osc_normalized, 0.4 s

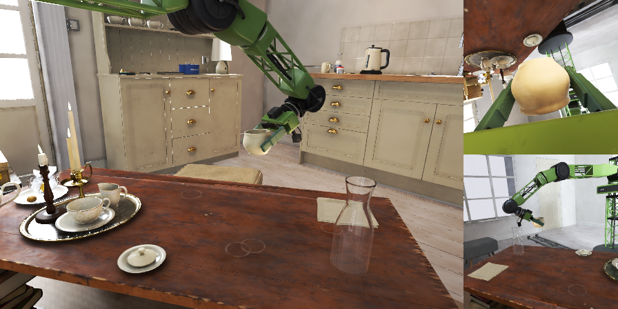R 959 -45 726, -81 19 -55, -26 -96 6, 88. Base. Camera 298 -600 944, 68 67 -28, 70 -71 2

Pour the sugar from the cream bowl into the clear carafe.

[0.079, -0.375, 0.097, -0.169, -0.141, 0.386, -0.51, 0.000, 0.000, 0.000]
